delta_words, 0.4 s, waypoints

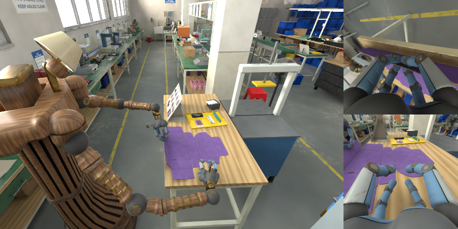R 247 943 798, 7 21 97, 70 69 -20, 44, tips 0 -32 179, 32 0 179, 0 32 178, -32 0 179. L -66 945 1071, 27 81 -51, -58 57 59, 3, tips 0 12 177, 11 1 177, -1 -11 177, -11 -2 178. Base. Camera 1019, 0 54 84, 100 0 0

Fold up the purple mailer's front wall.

R away 1 tipaway 0 close 1t500500500i501500500m500500500r500500500 L left 1 away 1 tipaway 0 close 3t499481487i471495478m501530477r532502476 B499493504
